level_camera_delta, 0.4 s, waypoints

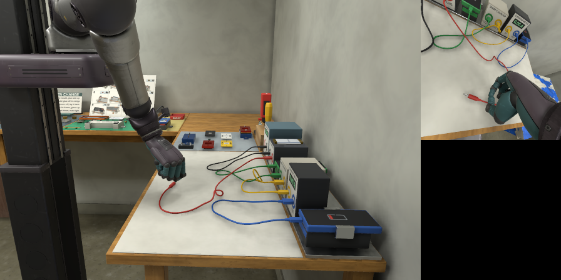R -117 344 786, -11 99 12, 88 15 -45, 0, tips 17 40 105, 20 51 107, 6 43 68, -10 42 60, -21 40 54. Base. Camera 377, 0 27 96, 100 0 0

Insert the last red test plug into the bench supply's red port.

R493515506493485484506t501493501i498511501m500500506r500498505l501498504
